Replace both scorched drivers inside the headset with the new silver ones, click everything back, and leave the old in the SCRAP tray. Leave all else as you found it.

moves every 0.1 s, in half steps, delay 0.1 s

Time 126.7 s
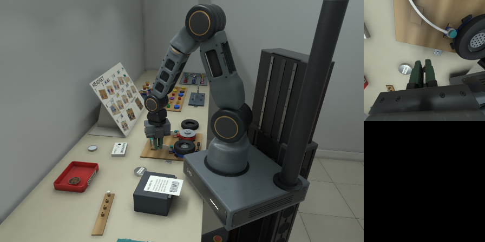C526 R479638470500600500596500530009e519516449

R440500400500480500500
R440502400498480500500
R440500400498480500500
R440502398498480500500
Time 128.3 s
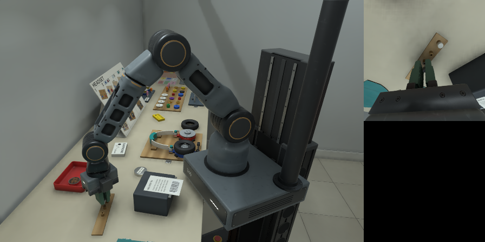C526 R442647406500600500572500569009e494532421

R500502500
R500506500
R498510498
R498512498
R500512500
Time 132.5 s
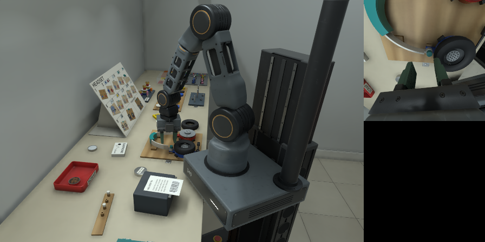C526 R492639488499600500599501513042e523516456

R557502599502518500500
R557502599500520500500
R559504596500520498500
R554512589502518498500
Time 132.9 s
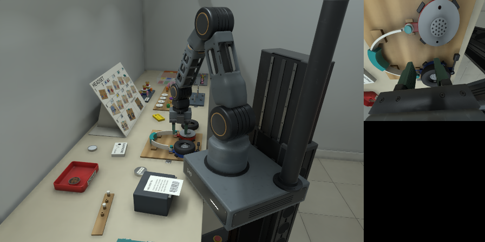C526 R505639508499600499600501499042e527519465

R544522576502516500500
R528530550502512500500
R511534523
R503528506
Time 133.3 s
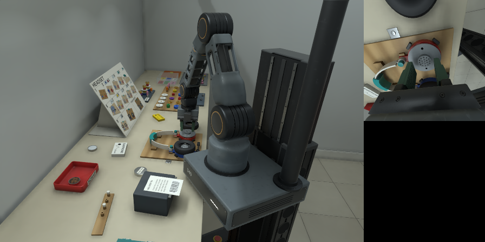C526 R513644521500600500599500489042e529523476

R500520502
R500510502500502500500
hold
R500500500500500500500
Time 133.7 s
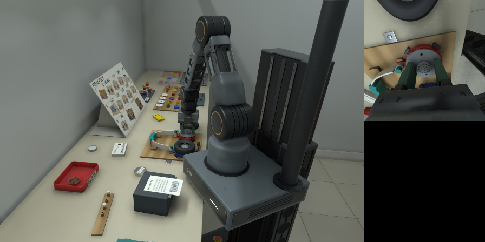C526 R513647521500600500599500488042e528526479

R500500500500500500484
hold
hold
hold
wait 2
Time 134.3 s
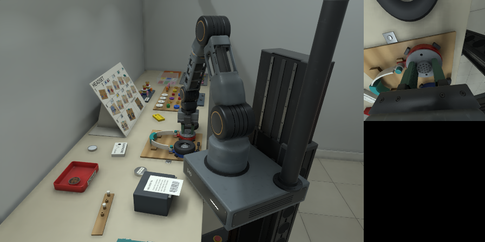C526 R513647521500600500599500488032e528526479

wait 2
R500490500500500500494
R498478500
R493466509
R483460521
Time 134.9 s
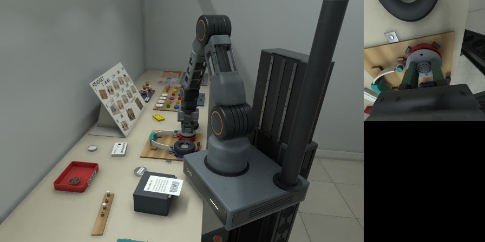C526 R513645521500600500599500488031e529525478

R461468550
R440484574
R431496589
R429500592
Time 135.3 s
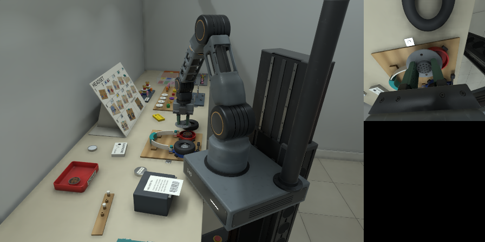C526 R505639531500600500599500488031e527526479

R431510589
R432524585
R447546565
R466562544
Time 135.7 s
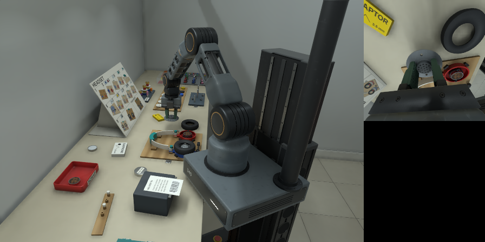C526 R491641550500600499599500488031e519538490

R483558523
R493540509
R498524502
R500516500
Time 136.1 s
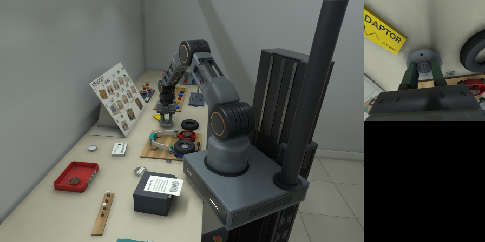C526 R486652556500600500599500488031e515549497

R500510500
hold
hold
hold
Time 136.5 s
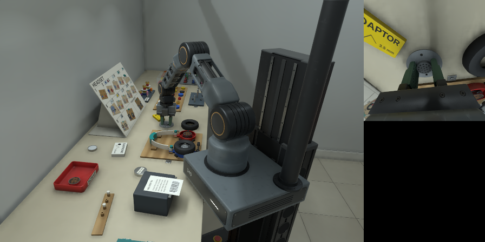C526 R486654556500600500599500488031e514550498

R502500500500500500511
hold
R500500500
hold
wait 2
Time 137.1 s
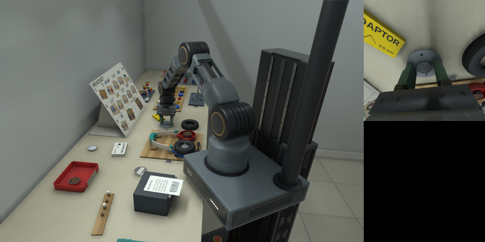C526 R486654556500600500599500488042e514550498

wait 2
R502482498
R503464495500500500506
R515448481
R529446463
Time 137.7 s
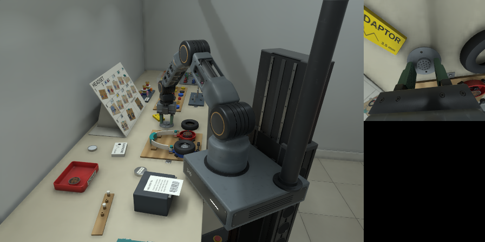C526 R486650556500600500599500488042e515547496

R544456443
R556474427
R563490422
R563496420
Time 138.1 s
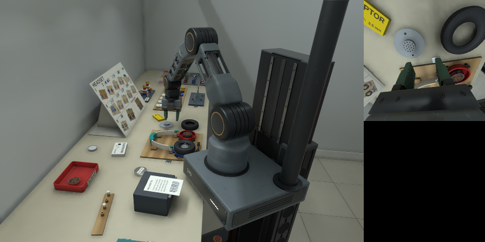C526 R494641544500600500599500488048e521535488

R564500417
R561506422
R551516436
R537526452
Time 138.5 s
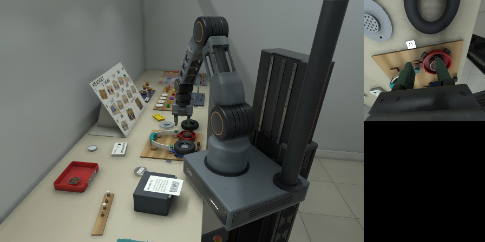C526 R508642528500600500599501488048e527526479

R520530475
R509530491
R500524498
R498516500
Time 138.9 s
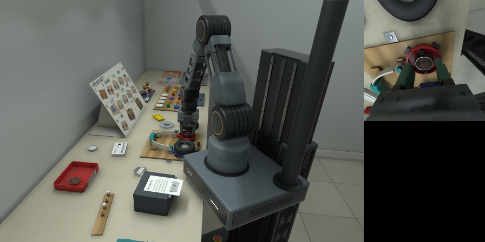C526 R513647521500600500599500488048e528526479

hold
hold
hold
R500500500500500500486
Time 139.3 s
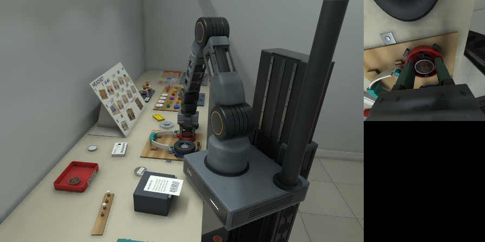C526 R513649521500600500599500488048e528527481

hold
hold
hold
hold
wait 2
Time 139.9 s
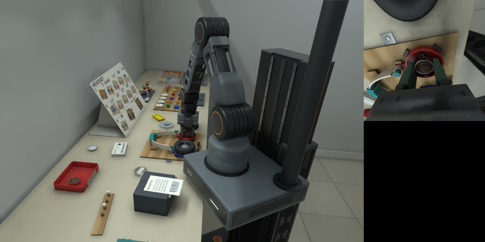C526 R513650521500600500599500488038e528527481

R500500500500500500494
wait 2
R500490500
R500478500
R498458498
R489444492
R461446471
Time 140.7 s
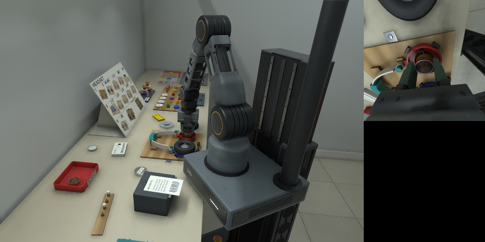C526 R513645521500600500599500488038e529524478

R432458452
R416476440500498500500
R410490437
R409500435
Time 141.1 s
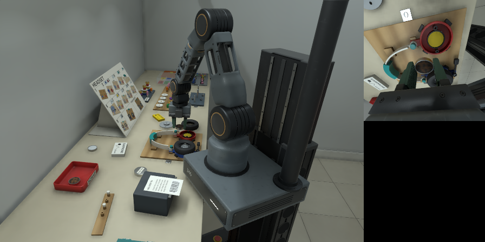C526 R500636513500600501599500488038e527519467

R407500435
R409500435
R409502435
R407502435
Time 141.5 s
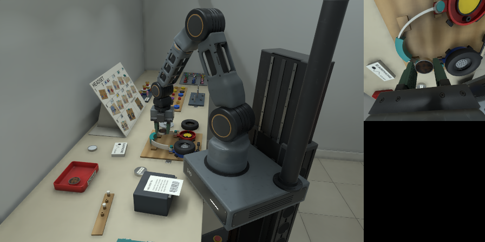C526 R482635499500600501599500489038e519520462

R405502435
R407500435500498500500
R409502433
R407502433
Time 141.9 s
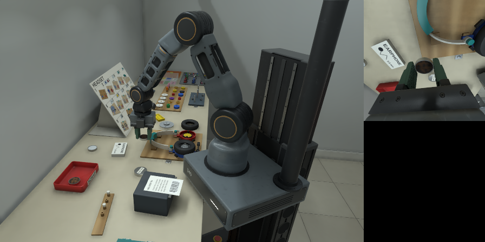C526 R462636486500600500599500489038e510522457

R407502435
R405502435
R407502435
R407502435
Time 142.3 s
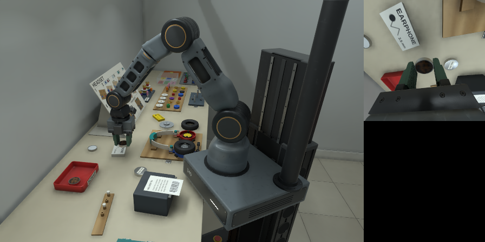C526 R443636472500600501599500490038e500527452

R409502435
R407502435
R410506437
R419516443
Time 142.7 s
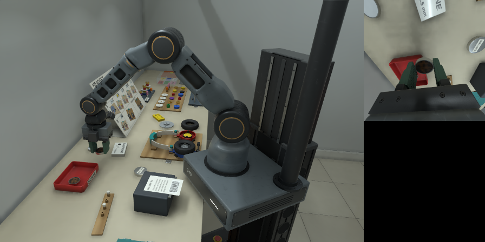C526 R424636458500600500599500490038e489534446

R432528452
R455534468
R478534485
R493520497
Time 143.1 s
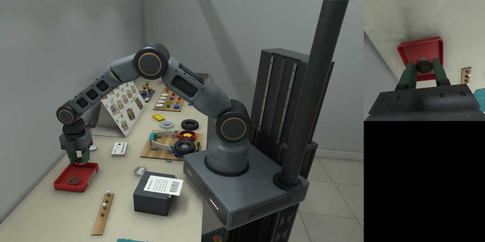C526 R410641448501600500599500490038e480545442

R498506500500498500500
R500500500500498500500
hold
R500502500
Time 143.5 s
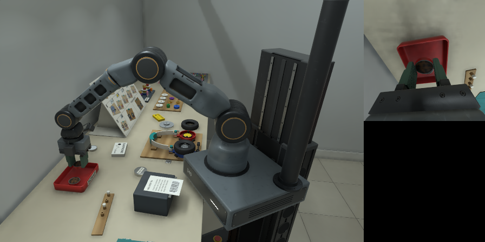C526 R409643447500600500600500491038e479547442

R500512502
R503526504
R503536504
R502538502
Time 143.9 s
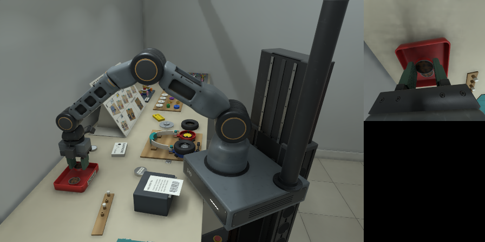C526 R409647448500600500600500490038e478548442

R500530500
R500520500
R500512500
R500510500
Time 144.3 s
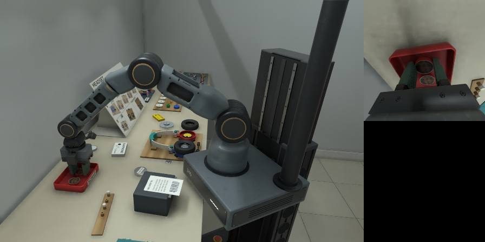C526 R409653448500600500600500490038e476551442

hold
hold
R500502500500500500510
R500502500500500500508
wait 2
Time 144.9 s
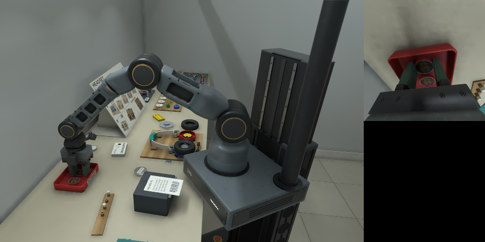C526 R409653448500600500600500490038e476552442

hold
hold
hold
hold
R500480500
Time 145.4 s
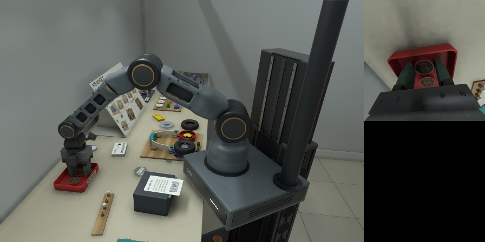C526 R409654448500600500600500490046e476552442

R500460502500502500500
R500456512500516500500
R498468527500528500504
R496480541500536500500
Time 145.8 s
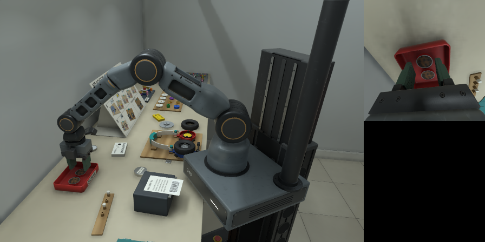C526 R409647449500600500599500483046e478549442

R495488549500540500500
R496494551500540500500
R496496551500540500500
R496498551500540500500
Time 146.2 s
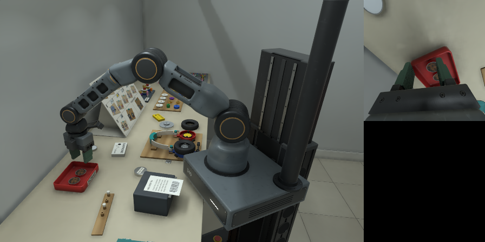C526 R408644460500600500590500457050e478549447

R496498551500540500500
R496500551500540500500
R496500551500538500500
R496500551500538500500
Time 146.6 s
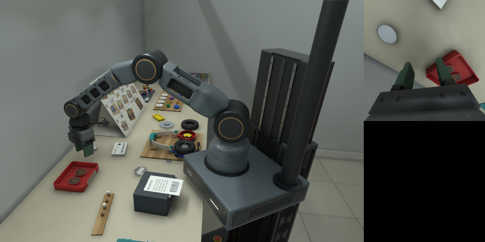C526 R407644470500600500573500432050e478551452

R496500551502540500500
R497504549502540500500
R496504551500540500500
R496508551500540500500
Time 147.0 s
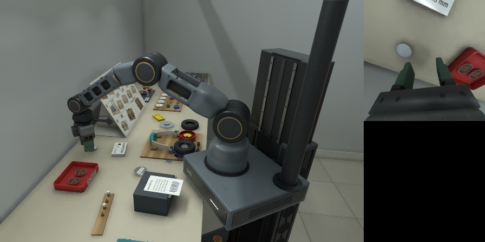C526 R406644481500600500551500414050e477554457

R497512549500538500500
R498518541500536500500
R497522535500532500500
R497522521500524500500
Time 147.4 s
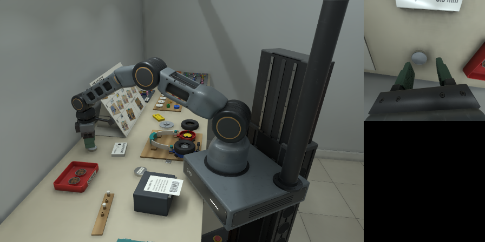C526 R406647491500600500525500403050e477559463

R499518508502516500500
R500510502502508500500
hold
hold
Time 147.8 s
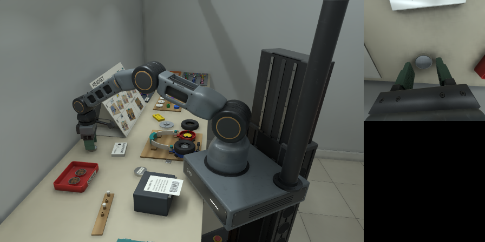C526 R406650493500600500515500401050e476563464

hold
R502508502
R505518503
R504520501
R500516500
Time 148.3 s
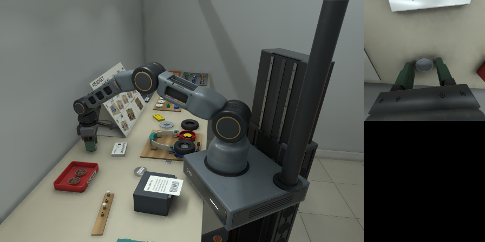C526 R406653493500600500516500401050e476564464

hold
hold
R500500500
R500500500500500500484
hold
